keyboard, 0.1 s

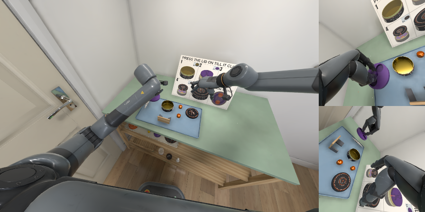R 243 411 454, 14 95 28, -81 -5 59, 96, tips 17 -13 122, 29 102 125, 6 107 124, -13 40 67. L -42 443 488, -1 100 -2, -4 -2 -100, 0, tips 17 -34 124, 24 -57 125, 6 -45 63, -14 -43 57. Base. Camera 1401, 0 75 66, 100 0 0

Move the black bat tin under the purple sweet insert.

R> d5 r4 s1 e1 L> d14 f6 w1 q6 x1
